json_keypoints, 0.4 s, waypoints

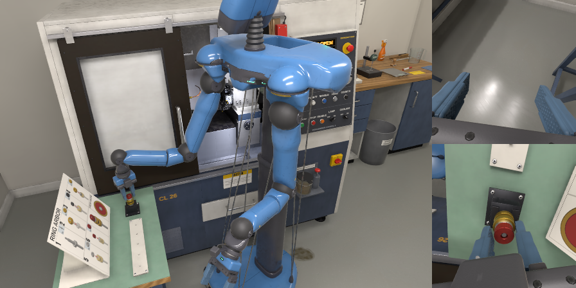R 521 -357 98, 0 0 -100, 100 3 0, 33. L 495 325 126, 68 15 -72, -1 -98 -21, 94. Base. Camera 821 856 1068, -49 -70 -52, -81 59 -5
{"right": {"points": [521.0, -357.5, 218.1, 494.2, -357.6, 98.2, 547.5, -356.2, 98.1]}, "left": {"points": [413.9, 307.3, 212.6, 494.8, 269.2, 114.4, 496.1, 380.6, 138.3]}, "base": [0.0, 0.0, 0.000]}

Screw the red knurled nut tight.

{"right": {"points": [520.4, -357.3, 217.5, 514.3, -364.8, 97.5, 526.8, -348.9, 97.5]}, "left": {"points": [413.9, 307.4, 212.5, 494.8, 269.2, 114.3, 496.1, 380.6, 138.3]}}
